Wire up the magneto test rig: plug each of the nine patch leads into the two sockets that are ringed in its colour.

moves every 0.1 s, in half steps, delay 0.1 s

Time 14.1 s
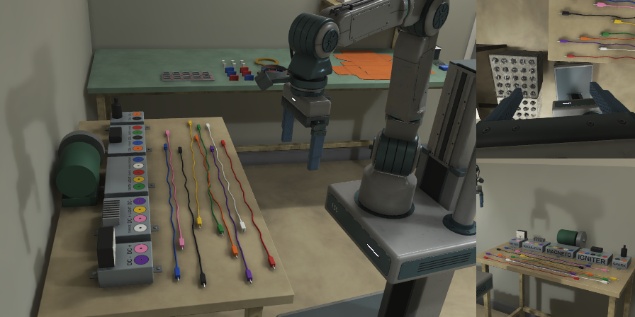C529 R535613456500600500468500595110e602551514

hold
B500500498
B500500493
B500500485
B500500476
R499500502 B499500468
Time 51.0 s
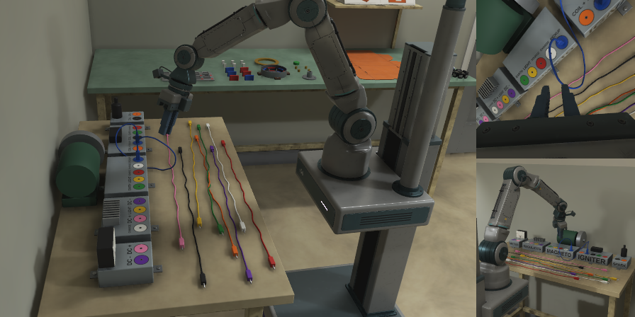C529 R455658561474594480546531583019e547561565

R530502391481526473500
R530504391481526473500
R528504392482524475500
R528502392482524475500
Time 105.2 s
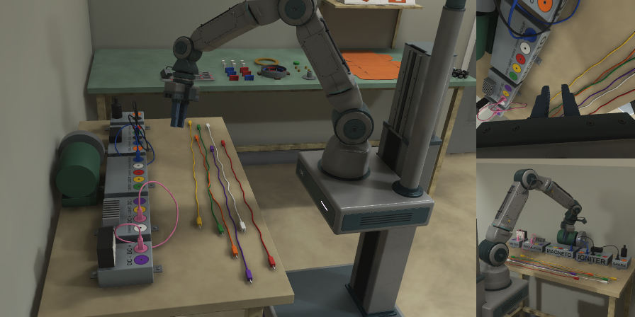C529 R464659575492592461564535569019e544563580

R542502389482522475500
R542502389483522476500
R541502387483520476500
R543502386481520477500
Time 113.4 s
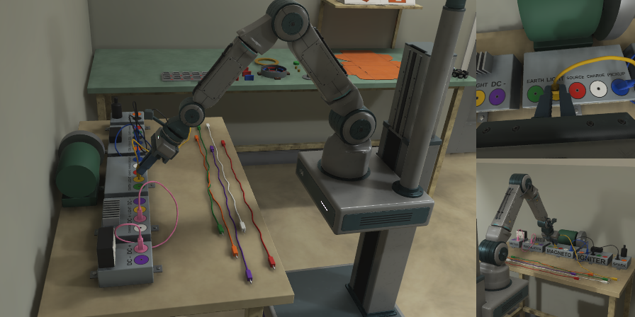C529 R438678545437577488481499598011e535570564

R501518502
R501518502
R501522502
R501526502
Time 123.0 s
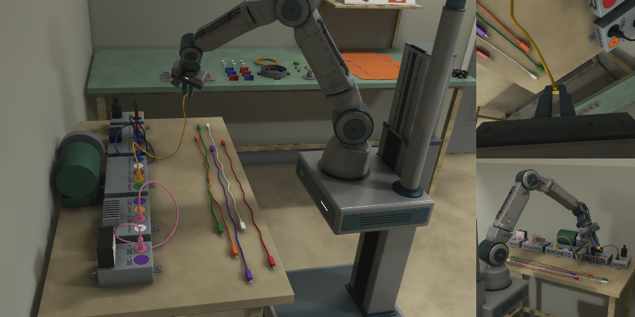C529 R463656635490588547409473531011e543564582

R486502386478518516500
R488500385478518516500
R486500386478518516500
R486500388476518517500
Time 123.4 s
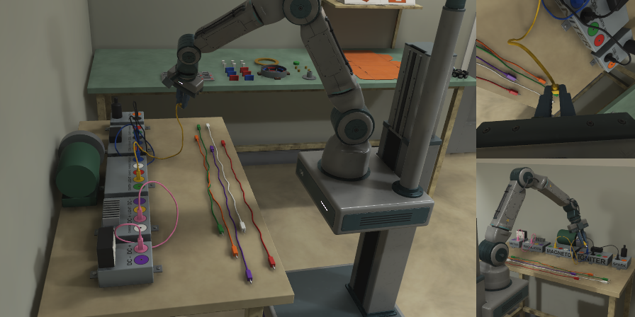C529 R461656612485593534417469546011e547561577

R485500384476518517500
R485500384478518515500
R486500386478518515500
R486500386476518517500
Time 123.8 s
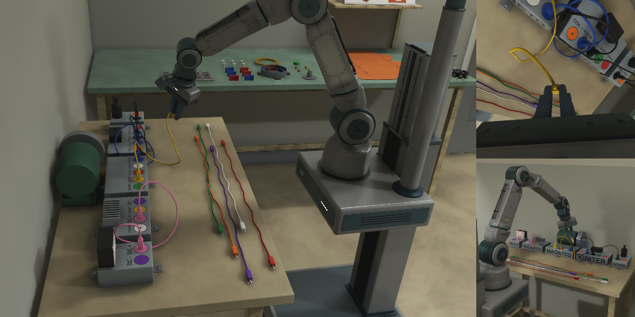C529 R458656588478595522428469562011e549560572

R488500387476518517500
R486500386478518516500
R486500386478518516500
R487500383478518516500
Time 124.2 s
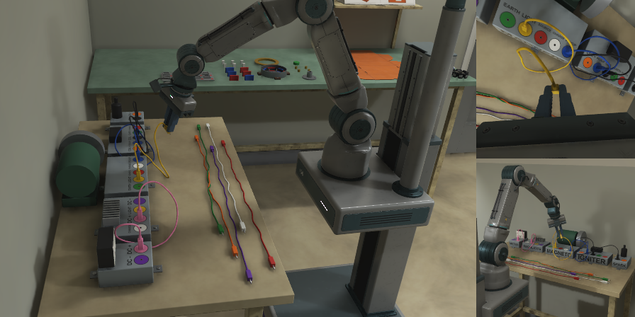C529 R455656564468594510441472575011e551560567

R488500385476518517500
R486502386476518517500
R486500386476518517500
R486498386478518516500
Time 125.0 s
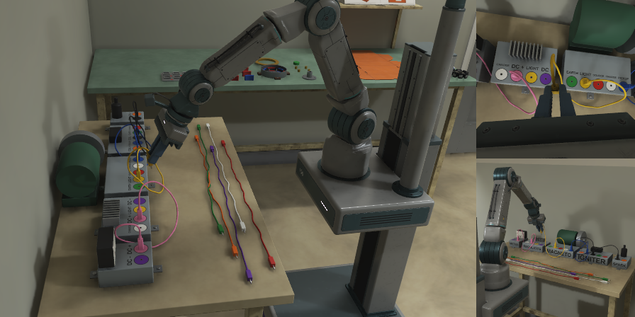C529 R450658517447585493468489594011e551563549

R481566430478518516500
R484578461481516513500
R487568483487512511500
R492550496492506507500
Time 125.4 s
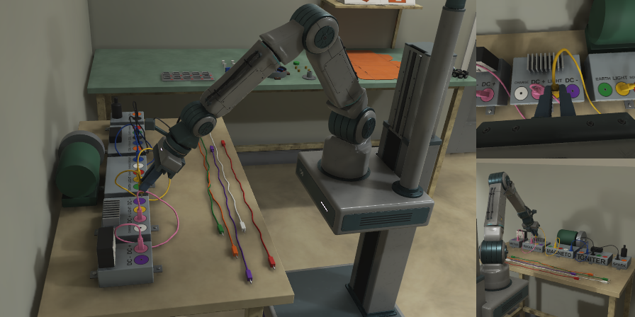C529 R446671507438578488480499598011e548571536

R496532500
R498514501
hold
hold
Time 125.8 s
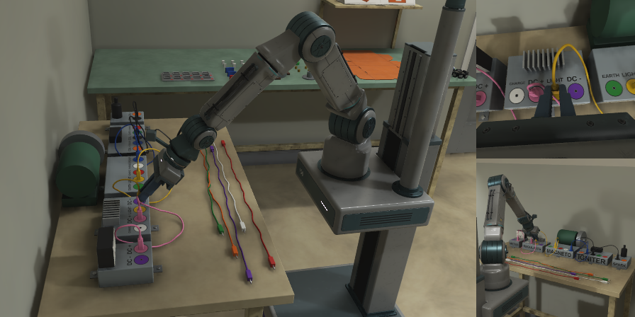C529 R446676507437577488481500598011e546573534

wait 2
R498502501
R497506499499500498500
R497510499
R499512498
R501512497
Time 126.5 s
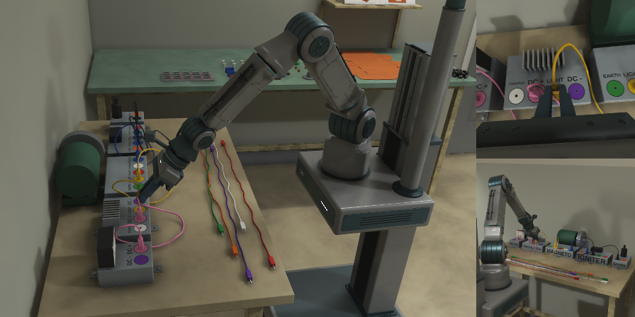C529 R445677507438577488481500598011e545574534

R502512499
R501514502
R500516500
R500518500
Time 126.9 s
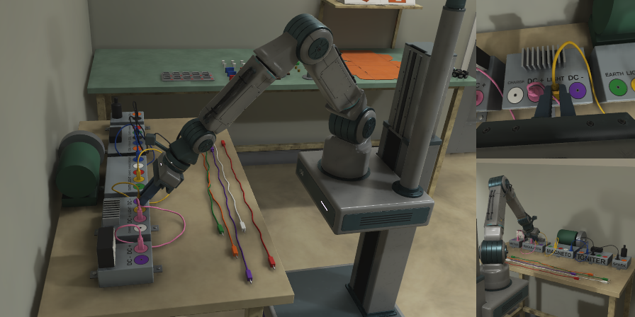C529 R446679507437577487481501598011e545575533

R500516500
R500520500
R500524500
R500528500
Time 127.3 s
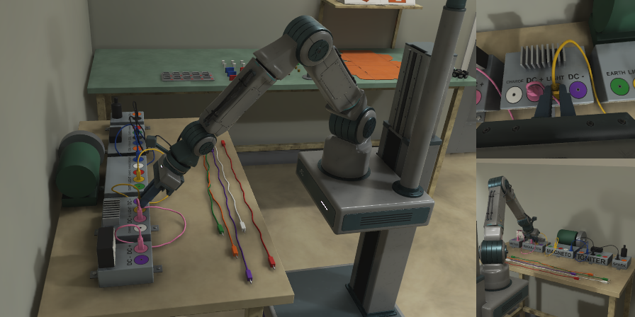C529 R446680507437576487481501598011e544576532

R498528501
R500528500
R500534500
R500538500
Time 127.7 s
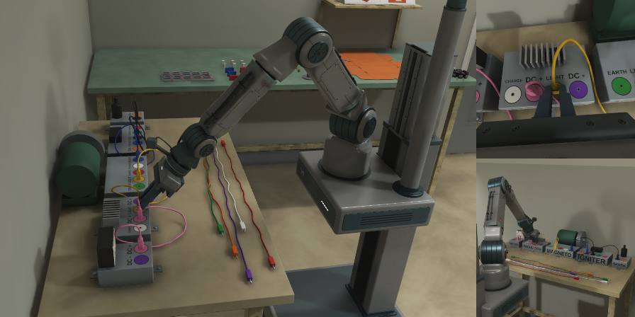C529 R446681507436576487481501598011e544576531

R497504499501500497500
R498504501502500495500
hold
R500504500
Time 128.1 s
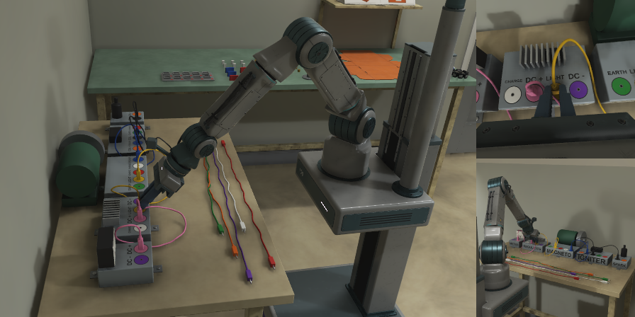C529 R445681507437576487481500598011e544576532

hold
hold
R500500500501500497500
R500496500
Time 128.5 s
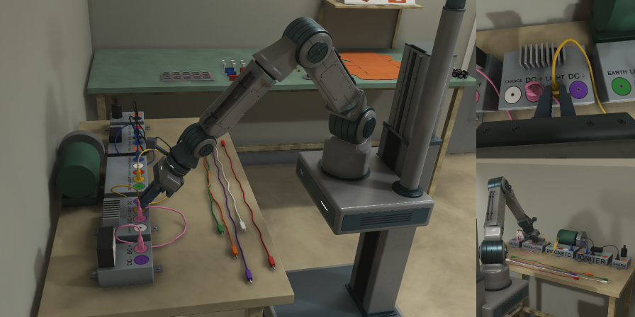C529 R445681507437576487481500598011e544576531

hold
hold
R501496502500500500510
R501496502500500500508
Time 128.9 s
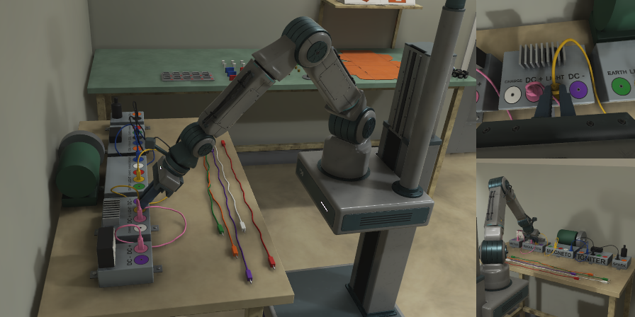C529 R445681507438577488481500598013e544576532

R503498501
hold
R502496499499502496500
R507492502495508491500
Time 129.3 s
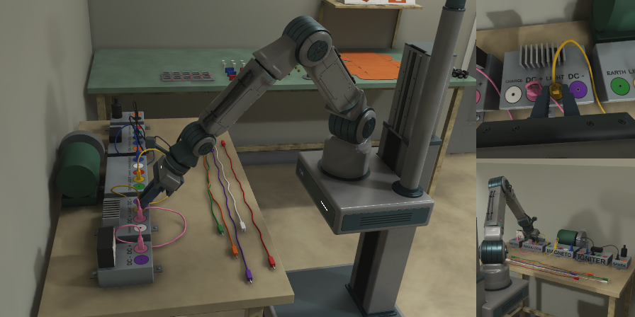C529 R446680507438577488481500598019e544575533

R514482503490514484500
R525470506484518478500
R531460508482522475500
R534454507482522475500
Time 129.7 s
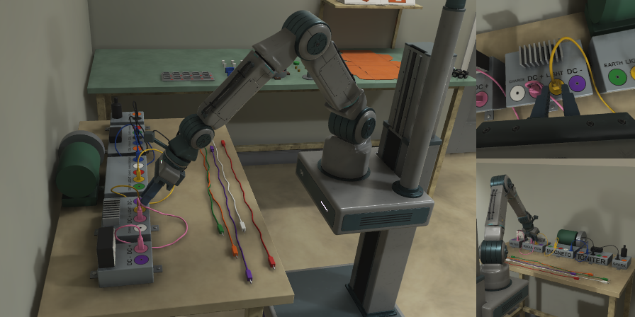C529 R449676508446583487492510599019e545570541

R533454503482522475500
R532452505482524475500
R531454508481524473500
R534456507481522473500
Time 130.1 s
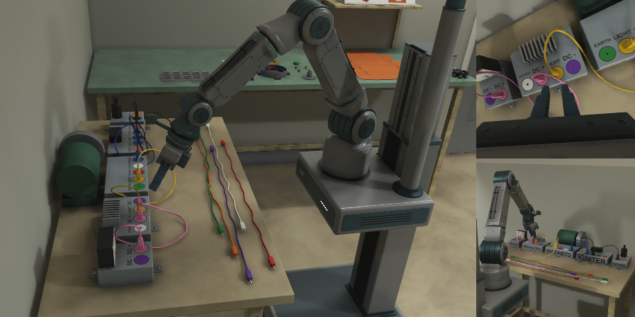C529 R456666509460590484512522597019e548565549

R540464509482522475500
R548472510482522475500
R553484510482522475500
R554490512481522473500
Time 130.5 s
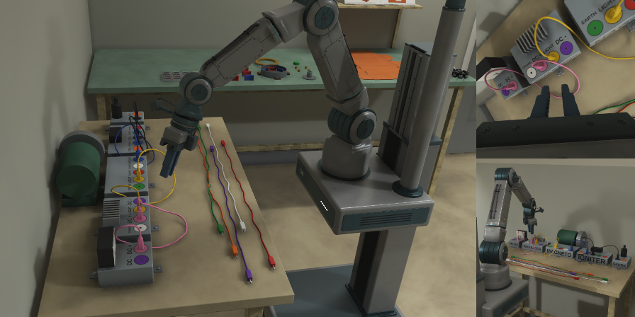C529 R465659510473594477532531590019e552561555

R556496513481522473500
R556500513482522475500
R556502513482522475500
R556506513481522473500
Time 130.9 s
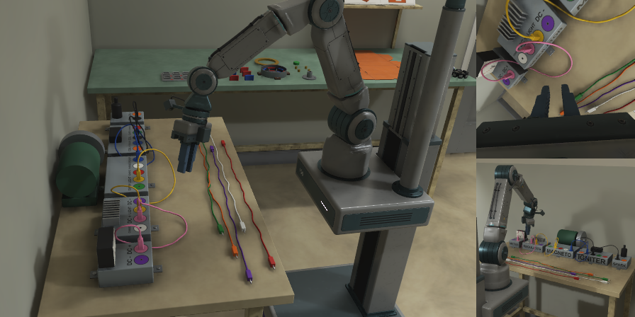C529 R476658513486594468551534579019e556559560

R555508512481524473500
R555512512482524475500
R552518508482522475500
R547528506482522475500
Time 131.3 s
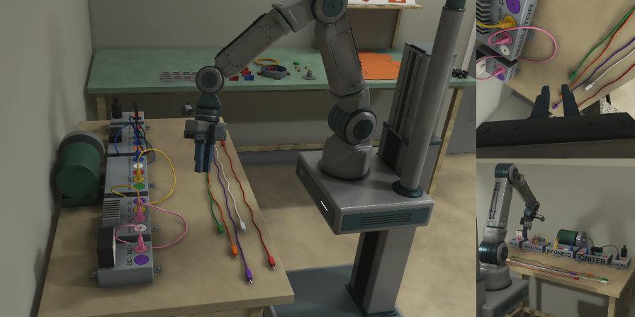C529 R488660516497590457570532564019e558557564

R539538503481522473500
R532546501482522475500
R522552496482522475500
R512556493482522475500
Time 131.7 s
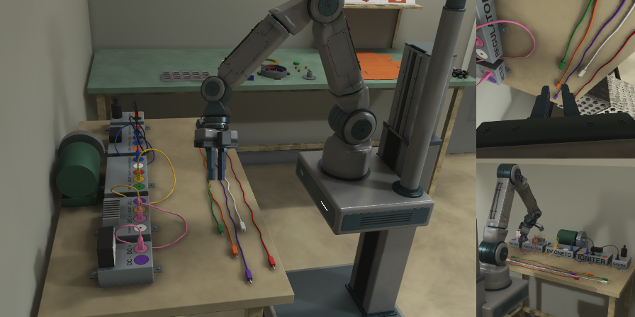C529 R496668516506584446584525548019e552559566

R505556492481522473500
R503554490482522475500
R503548490482524475500
R501542491482524475500
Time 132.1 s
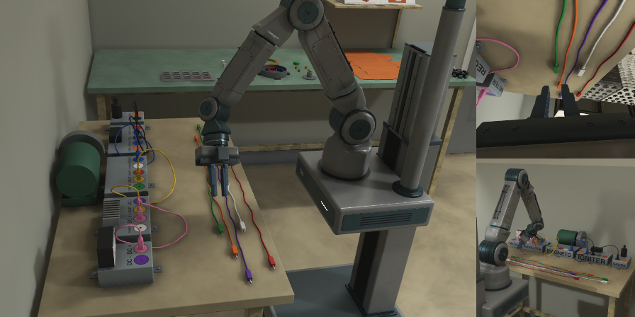C529 R497680514511575434594514531019e540566567

R500530496483520476500
R501520497487516481500
R501510497491510488500
hold
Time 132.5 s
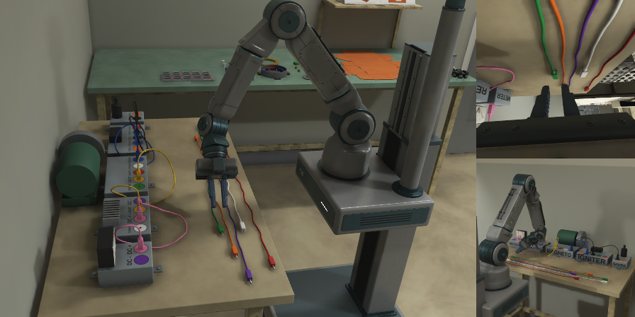C529 R497685513512565425599501517019e533571569

hold
hold
R499516481500488500500
R500532464500476500500
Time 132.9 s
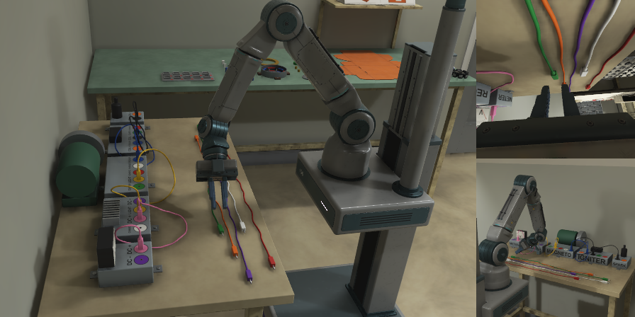C529 R497686513513564424599500517019e531573568

R502540459500480500500
R506532470500492500500
R506522481
R504516488
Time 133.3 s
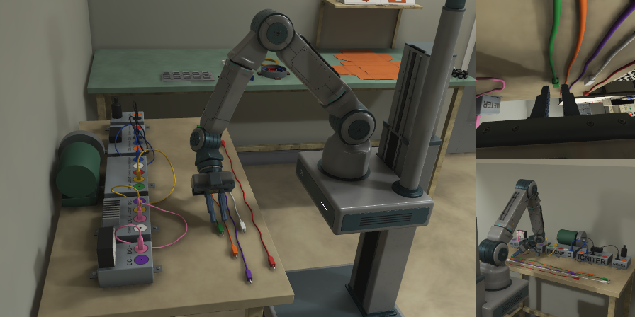C529 R498693506521564426596500528019e525579564

R502512493
R501508497
R499506498
R499508498
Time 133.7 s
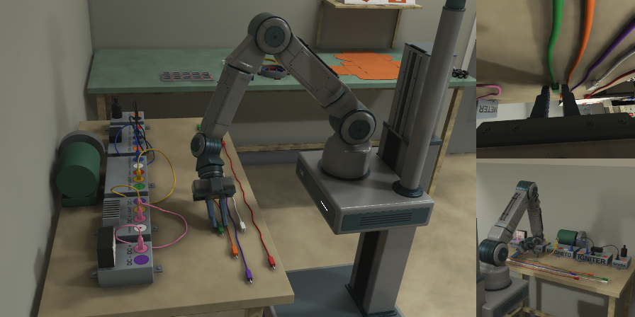C529 R498695504521564426596500528019e524580564

R499508498500500500481
hold
hold
hold
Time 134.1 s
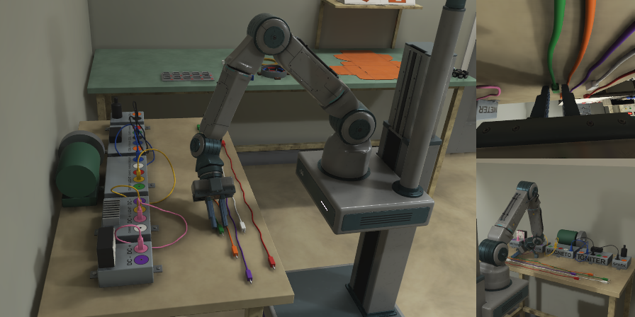C529 R498695504522564426596499528019e524580564

hold
hold
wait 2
R497498503505496509500
R496486508510490516500
